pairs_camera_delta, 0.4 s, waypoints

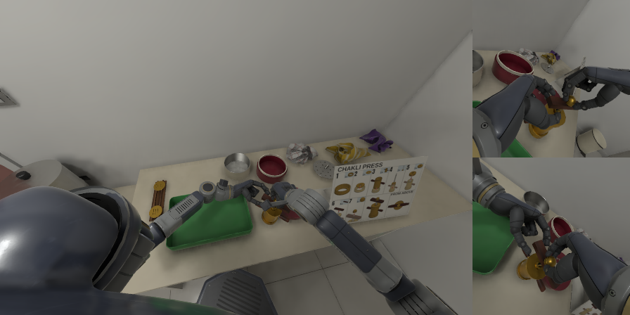R 160 175 627, -1 66 75, -8 -75 66, 18, tips 15 32 123, 24 63 124, 6 67 125, -11 43 56, -22 42 51. L 116 170 660, 83 55 -9, -49 66 -57, 39, tips 15 -20 124, 24 -74 125, 6 -74 125, -10 -40 66, -22 -39 60. Base. Head 20 49. Camera 761, 0 -66 -75

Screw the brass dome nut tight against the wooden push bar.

R: position x=+1 y=-1 z=+2 rotation rx=+0.0 ry=+30.5 rz=+34.0 grip=-15 thumb thumb_x=+1 thumb_y=+20 thumb_z=-7 index index_x=-2 index_y=-7 index_z=-2 middle middle_x=+0 middle_y=-14 middle_z=-6 ring ring_x=+0 ring_y=+0 ring_z=+0 little little_x=+1 little_y=-1 little_z=+1 | L: position x=+0 y=+0 z=+0 grip=+1 thumb thumb_x=+0 thumb_y=+0 thumb_z=+0 index index_x=+0 index_y=-1 index_z=+0 middle middle_x=+0 middle_y=-1 middle_z=+0 little little_x=+0 little_y=+0 little_z=+0 | base forward=+0 left=+0 turn_left=+0.0
